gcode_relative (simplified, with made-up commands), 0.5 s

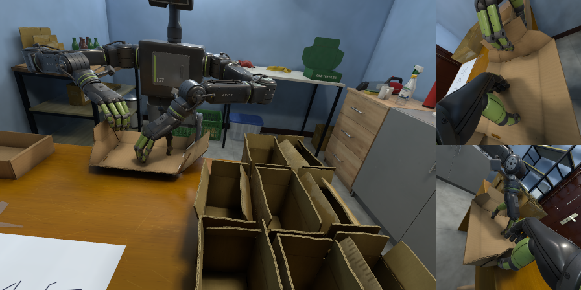R 484 -89 82, 14 24 -96, 46 84 28, 47, tips 13 8 125, 21 71 125, 4 71 125, -12 71 122, -27 73 109. L 526 36 17, 0 0 -100, -48 88 0, 67, tips 15 -7 125, 21 -90 126, 4 -89 125, -12 -92 122, -27 -93 108. Base. Camera 1134 191 384, -89 5 -46, 0 99 11

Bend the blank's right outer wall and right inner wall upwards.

T1 G91 G1 X-3.3 Y-1.3 Z21.3 A0.0 B0.0 C0.0 S28.5
T1 M100 (thumb) 0.3 10.6 -1.6
T1 M100 (index) 0.1 -4.4 -1.1
T1 M100 (middle) 0.0 -3.2 -1.1
T1 M100 (ring) 0.0 -6.2 0.0
T2 G91 G1 X0.0 Y0.3 Z-0.5 A0.0 B0.0 C0.0 S72.0
